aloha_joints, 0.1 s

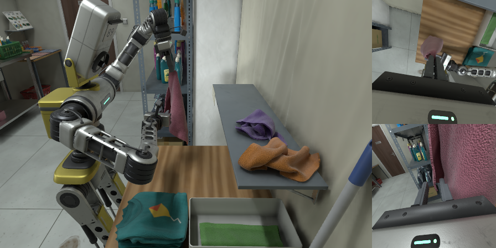R joints 76 29 -97 126 -9 -18 -98, 325 143 1083, 17 98 -11, 99 -17 0, 28. L joints 144 34 -98 97 -54 101 64, 370 127 1294, 21 0 -98, 0 -100 0, 4. Torso joints 444. Base. Camera 462 -931 1559, -3 89 -45, 100 3 -1
[2.507, 0.592, -1.716, 1.686, -0.939, 1.765, 1.113, 0.04, 1.325, 0.502, -1.686, 2.192, -0.151, -0.314, -1.705, 0.26, 0.444, 0.000, 0.000, 0.000]

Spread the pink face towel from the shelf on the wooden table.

[2.508, 0.592, -1.716, 1.685, -0.938, 1.765, 1.116, 0.02, 1.325, 0.492, -1.686, 2.183, -0.150, -0.316, -1.704, 0.26, 0.444, 0.000, 0.000, 0.000]
